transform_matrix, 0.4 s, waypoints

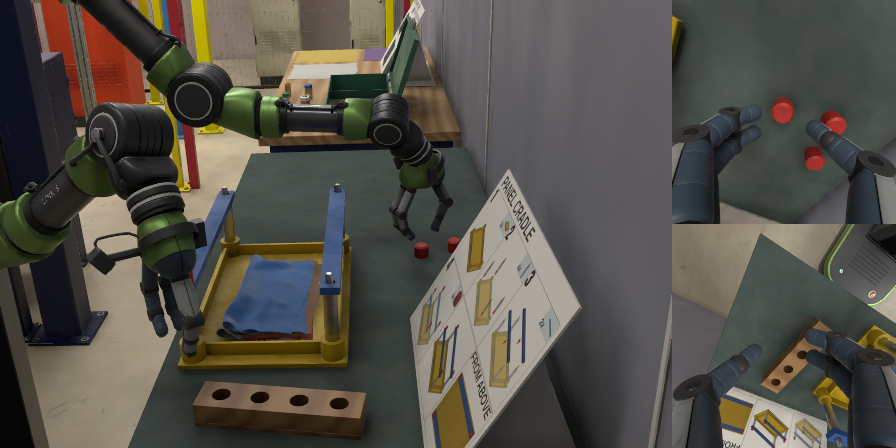R 421 -385 198, 0 0 -100, -59 81 0, 41, tips 0 -30 145, 12 29 147, -12 29 146. L 731 216 60, -1 0 -100, 88 48 -1, 43, tips 0 30 145, 12 -30 146, -12 -30 146. Base. Camera 671 -1145 668, -7 91 -40, 100 6 -4
right matrix: -0.809 -0.588 0.004 0.421 -0.588 0.809 0.002 -0.385 -0.005 -0.001 -1.000 0.198; gripper: 0.041; thumb: 0.000 -0.030 0.145; index: 0.012 0.029 0.147; middle: -0.012 0.029 0.146
left matrix: -0.478 0.878 -0.006 0.731 0.878 0.478 -0.002 0.216 0.001 -0.007 -1.000 0.060; gripper: 0.043; thumb: 0.000 0.030 0.145; index: 0.012 -0.030 0.146; middle: -0.012 -0.030 0.146
base: 0.000 0.000 0.000

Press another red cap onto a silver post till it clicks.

right gripper: 0.042; thumb: 0.000 -0.029 0.146
left matrix: -0.478 0.879 -0.003 0.732 0.879 0.478 -0.002 0.215 0.000 -0.003 -1.000 0.021
